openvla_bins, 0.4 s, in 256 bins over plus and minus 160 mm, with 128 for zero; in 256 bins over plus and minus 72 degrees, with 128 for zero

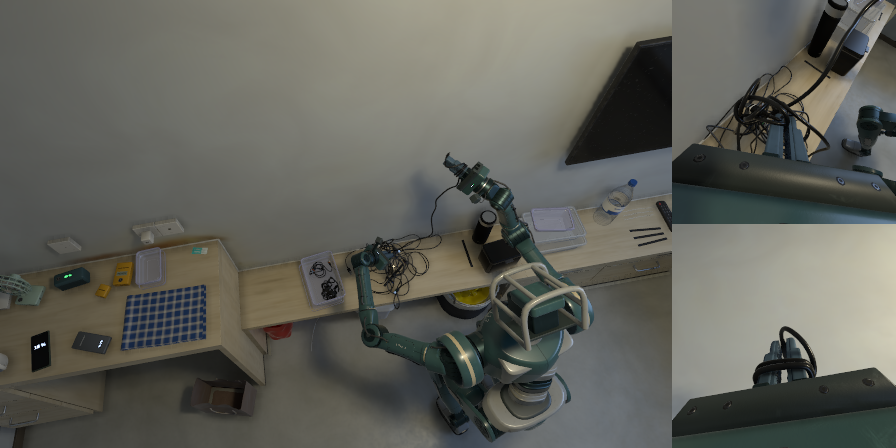R 368 -203 1459, -80 -59 7, 25 -44 -86, 9. L 232 132 1940, 64 -7 76, 60 67 -44, 5. Base. Camera 1998, -7 -50 -86

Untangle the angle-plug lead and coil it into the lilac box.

153 127 133 133 122 134 0 128 128 128 128 128 128 0 128 128 128
